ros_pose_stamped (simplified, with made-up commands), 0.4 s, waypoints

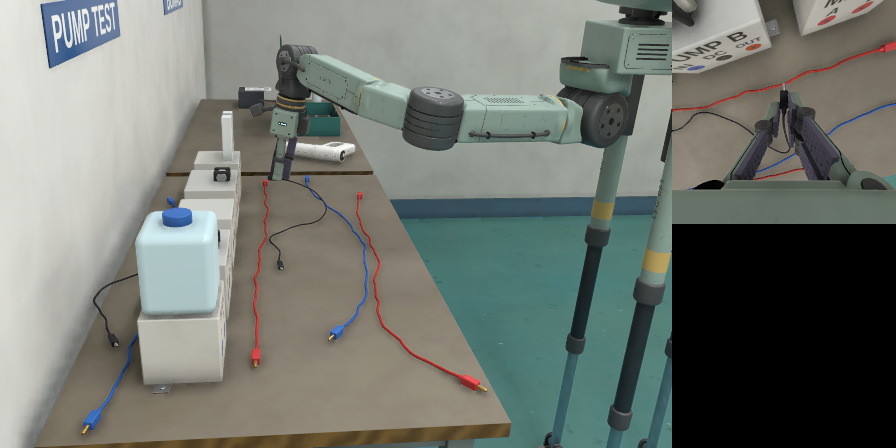R 847 -102 94, 17 -3 -99, -18 -98 0, 9. Base. Camera 700 1271 512, 1 -93 -36, -100 -2 2
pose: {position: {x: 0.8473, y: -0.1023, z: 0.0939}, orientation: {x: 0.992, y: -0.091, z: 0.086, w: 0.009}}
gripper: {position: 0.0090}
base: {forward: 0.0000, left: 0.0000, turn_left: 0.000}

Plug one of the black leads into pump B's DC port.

pose: {position: {x: 0.8476, y: -0.0428, z: 0.0752}, orientation: {x: 0.995, y: 0.056, z: 0.085, w: -0.009}}
gripper: {position: 0.0000}
base: {forward: -0.0001, left: -0.0001, turn_left: 0.000}
